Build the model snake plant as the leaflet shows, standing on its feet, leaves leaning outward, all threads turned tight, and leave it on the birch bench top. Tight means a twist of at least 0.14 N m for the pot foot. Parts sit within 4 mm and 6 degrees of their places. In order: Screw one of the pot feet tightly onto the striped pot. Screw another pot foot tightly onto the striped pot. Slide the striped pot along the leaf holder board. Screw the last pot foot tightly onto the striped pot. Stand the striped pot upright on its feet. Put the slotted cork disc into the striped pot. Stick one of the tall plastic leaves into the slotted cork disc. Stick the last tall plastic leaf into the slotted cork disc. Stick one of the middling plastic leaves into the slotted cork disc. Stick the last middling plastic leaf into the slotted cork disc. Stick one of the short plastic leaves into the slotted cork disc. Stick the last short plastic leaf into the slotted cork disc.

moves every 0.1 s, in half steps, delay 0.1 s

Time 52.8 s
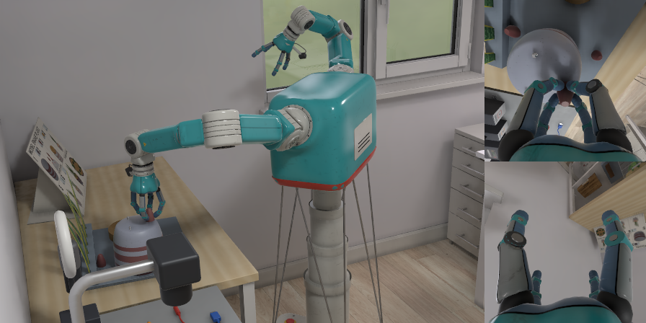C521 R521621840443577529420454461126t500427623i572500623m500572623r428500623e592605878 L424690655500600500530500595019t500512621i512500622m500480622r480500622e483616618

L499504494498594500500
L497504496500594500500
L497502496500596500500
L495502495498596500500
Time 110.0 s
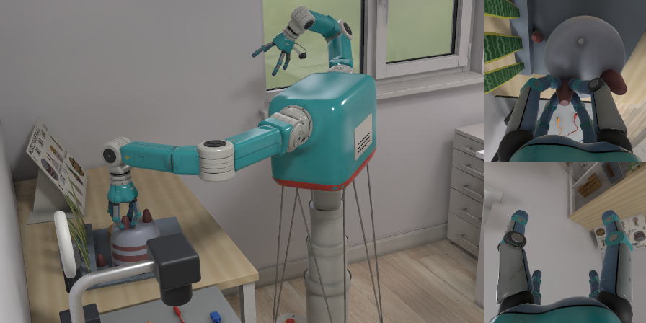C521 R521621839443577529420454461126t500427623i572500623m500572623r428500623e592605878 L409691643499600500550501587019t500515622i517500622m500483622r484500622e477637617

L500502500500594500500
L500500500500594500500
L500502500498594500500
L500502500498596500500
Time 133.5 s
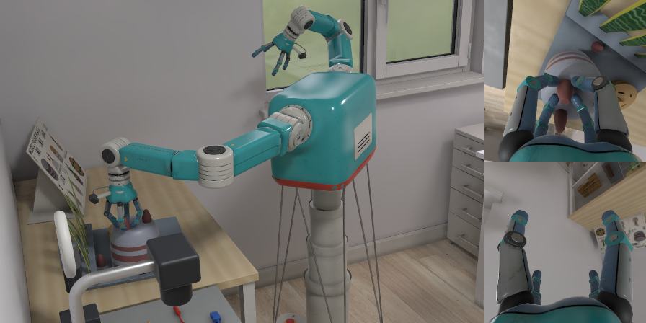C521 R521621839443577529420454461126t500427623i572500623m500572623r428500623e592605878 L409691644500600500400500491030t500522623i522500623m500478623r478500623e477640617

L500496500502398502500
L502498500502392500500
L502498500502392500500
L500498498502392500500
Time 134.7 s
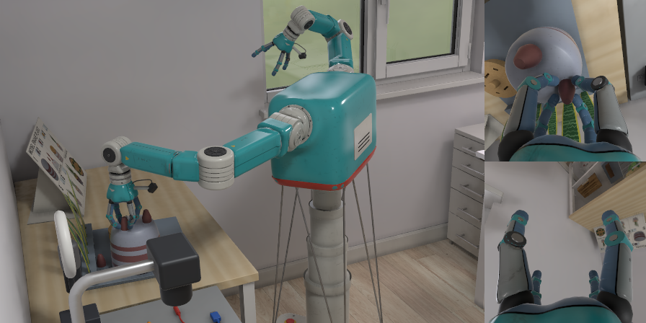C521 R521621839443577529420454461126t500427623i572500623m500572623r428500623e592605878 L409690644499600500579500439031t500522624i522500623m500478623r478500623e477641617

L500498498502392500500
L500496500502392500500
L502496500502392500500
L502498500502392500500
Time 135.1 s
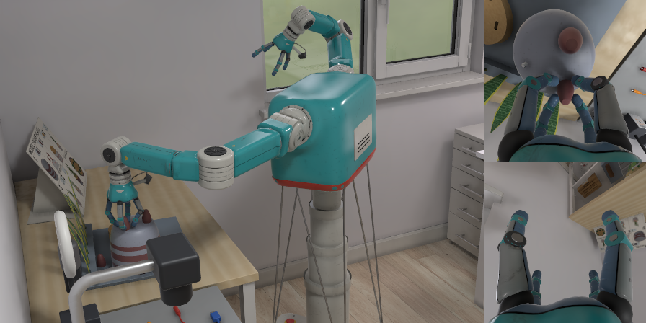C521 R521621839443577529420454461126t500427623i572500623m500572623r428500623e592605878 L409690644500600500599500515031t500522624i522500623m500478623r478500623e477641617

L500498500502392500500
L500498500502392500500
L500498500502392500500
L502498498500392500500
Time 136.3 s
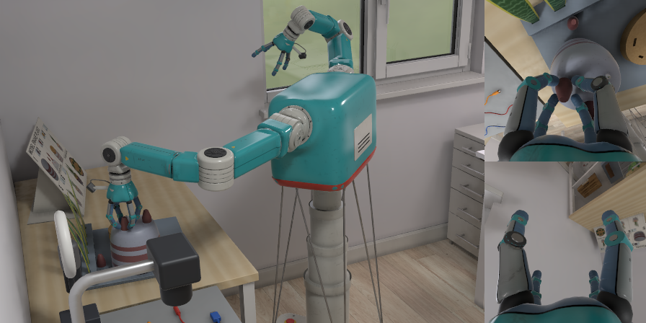C521 R521621839443577529420454461126t500427623i572500623m500572623r428500623e592605878 L409690644500600500437500578031t500522624i522500623m500477623r478500623e477642617

Lt500498499
Lt500494499m500505500r504500500
Lt500494500
Lm500505500r504500500
Lt500501500m500505500r504500500
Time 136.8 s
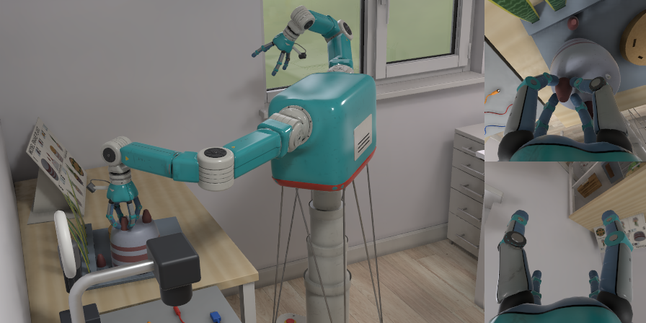C521 R521621839443577529420454461126t500427623i572500623m500572623r428500623e592605878 L409690644500600500437500578024t500518624i522500623m500480623r481500623e477642617

L500502498m500500499r504500500
L500504498m500500499r504500500
L500504500r505500500
L500502500t500493498i492500497m500509497r507500497
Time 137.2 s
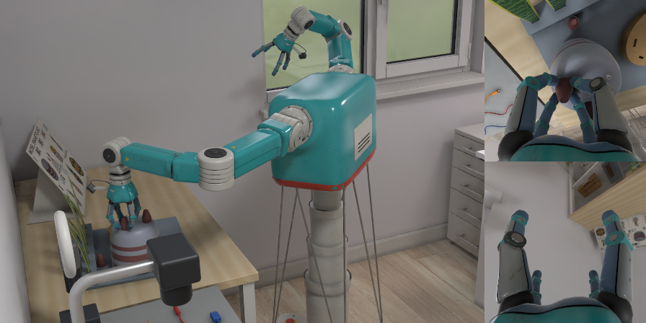C521 R521621839443577529420454461126t500427623i572500623m500572623r428500623e592605878 L409691644500600500437500578025t500519623i522500623m500481623r484500623e477642617

L500502500t500487494i483500492m500518492r515500491
L500502500t500487494i482500492m500519491r516500490
L500504500t500486493i480500490m500521489r519500489
Lt500484491i477500487m500524486r522500486
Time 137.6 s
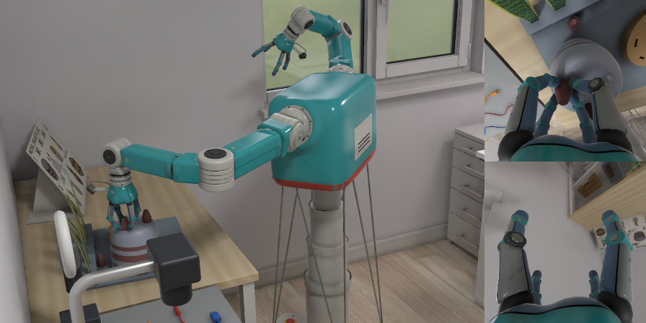C521 R521621839443577529420454461126t500427623i572500623m500572623r428500623e592605878 L409692644500600500437500578020t500517623i520500622m500483622r486500622e477643617

L500504500t500482489i474500485m500527483r525500483
Lt500479487i471500482m500530480r527500480
Lt500478485i469500479m500533476r530500477
L500504500t500477485i468500478m500534475r531500476
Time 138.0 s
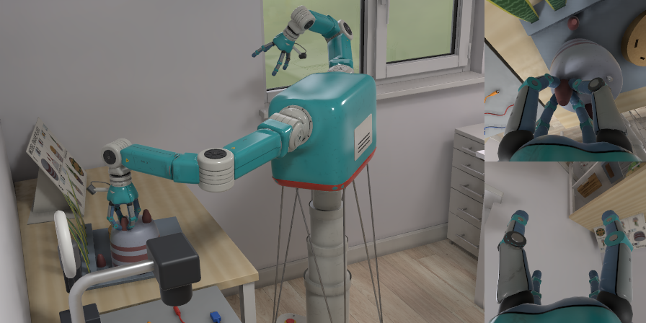C521 R521621839443577529420454461126t500427623i572500623m500572623r428500623e592605878 L409692644499600500437500578019t500516622i519500622m500484622r487500622e477643617

L500504500500524500500
L500504498500562500500
L500504500500586498500
L500504500498592498500
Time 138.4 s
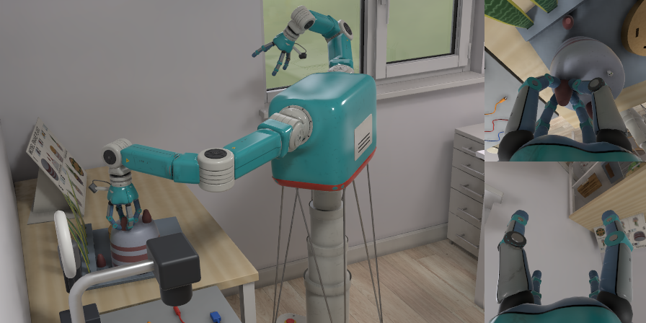C521 R521621839443577529420454461126t500427623i572500623m500572623r428500623e592605878 L409692644499600500462500593019t500516622i519500622m500484622r487500621e477643617

L500506500500592500500
L500504502500594500500
L500504502500594500500
L499504504500594498500
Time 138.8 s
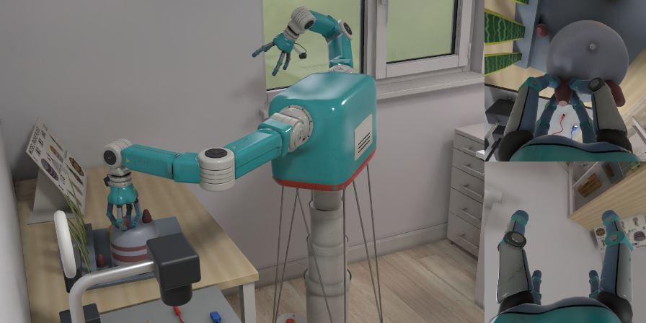C521 R521621839443577529420454461126t500427623i572500623m500572623r428500623e592605878 L409692643499600500530501595019t500515622i519500622m500483622r487500622e477642617

L499504504498596498500
L499504504500596500500
L499504504500594500500
L499504506500594498500m499534474
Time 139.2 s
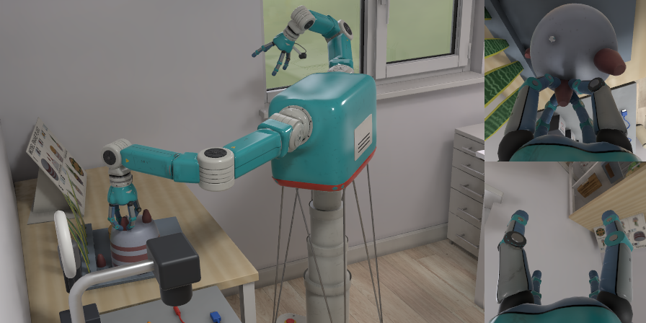C521 R521621839443577529420454461126t500427623i572500623m500572623r428500623e592605878 L409692643499600500584501554019t500515622i519500621m500483622r486500622e477642617

L501504506498594498500
L501506506498594500500
L503506504500594498500
L503504504500594498500
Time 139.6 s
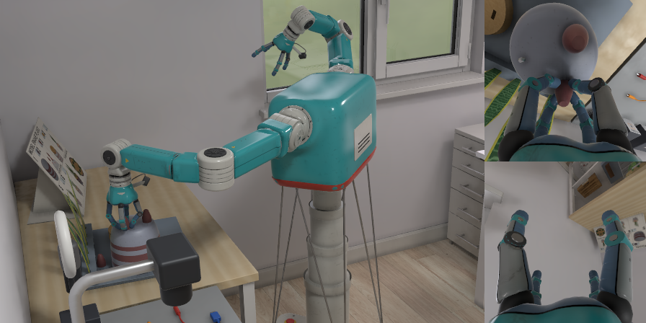C521 R521621839443577529420454461126t500427623i572500623m500572623r428500623e592605878 L409692643499600499599501487019t500515622i518500621m500484622r486500622e477642617

L503504504498594498500
L503506504498588498500i469499479m499534474r531499477
L505506505500580498500i469499479m499534474r531499477
L506506503500570498500i469499479m499534474r531499477
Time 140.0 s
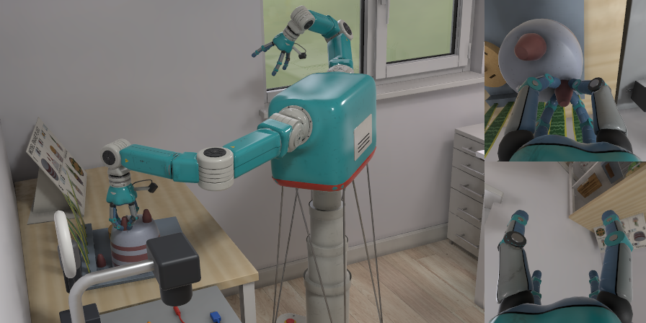C521 R521621839443577529420454461126t500427623i572500623m500572623r428500623e592605878 L409692643499600499571500429019t500516622i518500621m500484622r486500622e477642617

L506506503500564498500i469499479m499534474r531499477
L506506503498556498500i469499479m498534474r531499477
L506506503498550498500i469499479m498534474r531499477
L506506503500534498500i469499479m498534474r531499477
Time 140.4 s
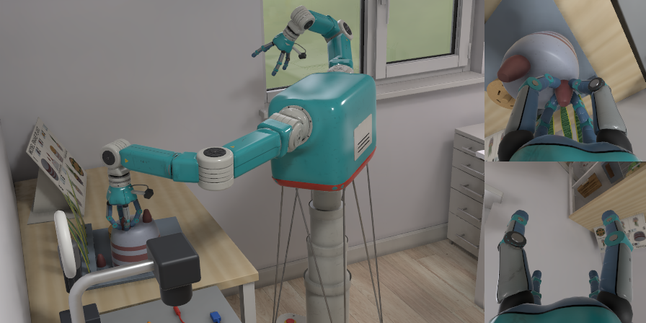C521 R521621839443577529420454461126t500427623i572500623m500572623r428500623e592605878 L408692644499600500534500406019t500516622i519500621m500484622r486500622e476642617

Li468499479m498534474r530499477
L500498498500498500500i467499478m498534474r529499478
Li467499478m498534474r529499478
Li467499478m498534474r529499478
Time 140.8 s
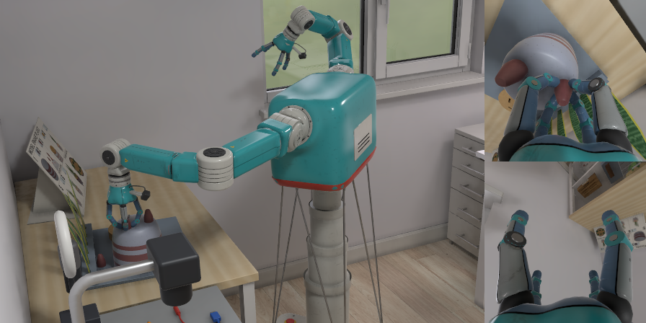C521 R521621839443577529420454461126t500427623i572500623m500572623r428500623e592605878 L408692644500600500528500404018t500516622i520500622m500484622r488500621e476642618

Li466499478m498534474r528499479
Li466499478m498534474r528499479
Lt500480488i470499482m499530479r525499483
Lt500491496i486500494m499514493r511500494
Lt500501500i500500501m500500501r499500500
Lt500502500i501500500m500498500r498500500
Lt500503500i502500500m500498500r498500500
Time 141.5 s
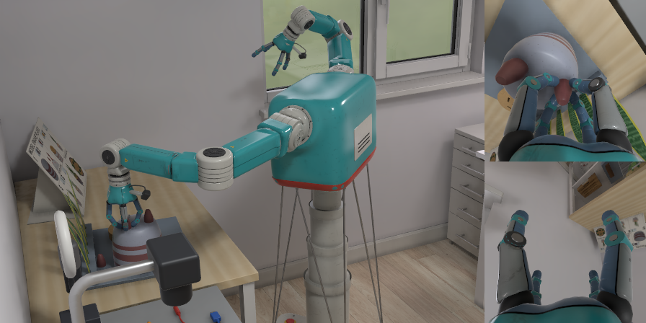C521 R521621839443577529420454461126t500427623i572500623m500572623r428500623e592605878 L408692644500600500527500404023t500518623i522500623m500482623r485500622e476642618

Lt500503499i503500499m500497499r497500499
Lt500505500i504500500m500495500r492500500
Li505500500m500495500r492500501
Lt500503501i505500501m500496501r493500502
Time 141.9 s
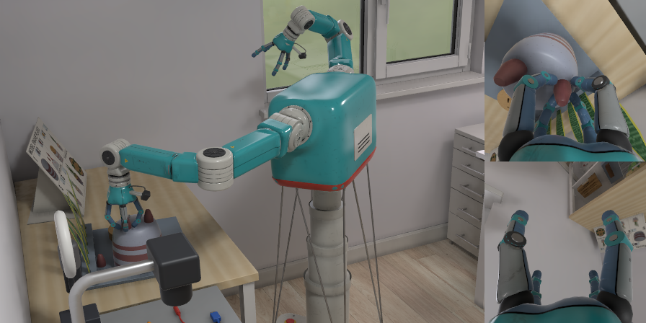C521 R521621839443577529420454461126t500427623i572500623m500572623r428500623e592605878 L408692644500600500527500404032t500522622i526500622m500477622r480500622e476642618

L502498500t500502501r496500501
Li504500501
hold
hold
L500476500t500508500i511500501m500492500r492500500
